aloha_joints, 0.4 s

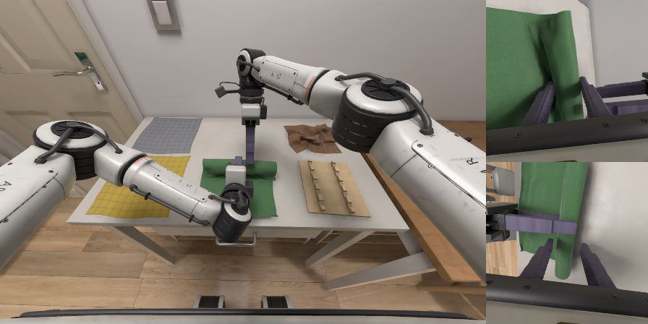R joints 93 -7 -100 29 -68 104 -51, 520 -21 880, -34 0 -94, 94 -3 -34, 54. L joints 82 13 -115 117 11 -97 25, 503 17 841, 89 -2 -45, 45 -4 89, 50. Torso joints 295. Base. Head 0 48. Camera 149 0 1262, 67 0 -74, 0 -100 0
[1.424, 0.219, -2.013, 2.047, 0.195, -1.695, 0.431, 0.39, 1.622, -0.127, -1.738, 0.513, -1.184, 1.812, -0.883, 0.42, 0.295, 0.000, 0.000, 0.000, 0.002, 0.839]

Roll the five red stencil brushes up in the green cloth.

[1.424, 0.218, -2.013, 2.047, 0.195, -1.696, 0.431, 0.37, 1.615, -0.106, -1.738, 0.561, -1.185, 1.793, -0.860, 0.42, 0.295, 0.000, 0.000, 0.000, 0.003, 0.839]
